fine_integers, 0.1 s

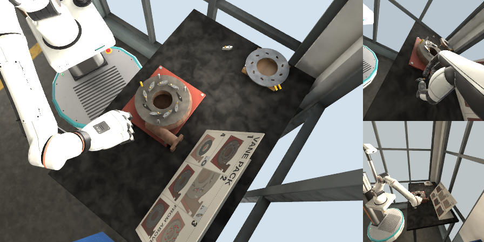R 615 2 32, -1 7 -100, -15 99 8, 9, tips 24 45 155, 25 89 157, 9 62 105, -14 57 94, -30 56 84. Base. Camera 940 62 881, -27 17 -95, 54 84 0
61514,165,3191,2405,-31281,-1183,914,2438,4478,15490,2495,8851,15677,909,6194,10489,-1424,5730,9363,-3025,5582,8436,0,0,0

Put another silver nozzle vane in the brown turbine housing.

61567,62,2609,2454,-31288,-1057,897,2427,4407,15495,2488,8844,15667,903,6199,10506,-1426,5725,9313,-2984,5587,8439,0,4,0
